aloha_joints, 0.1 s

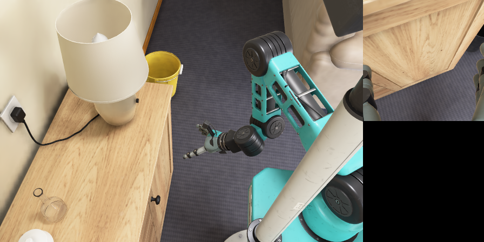R joints -36 69 141 -65 -60 5, 264 389 800, 26 75 -61, 95 -33 0, 106, tips 0 -64 122, 19 62 123, 0 62 123, -19 62 123. Camera -314 356 1716, 59 8 -81, 14 -99 0
[-0.623, 1.201, 2.463, -1.138, -1.043, 0.083, 1.00, 0.000, -0.064, 0.122, 0.019, 0.062, 0.123, 0.000, 0.062, 0.123, -0.019, 0.062, 0.123]

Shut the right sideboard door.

done
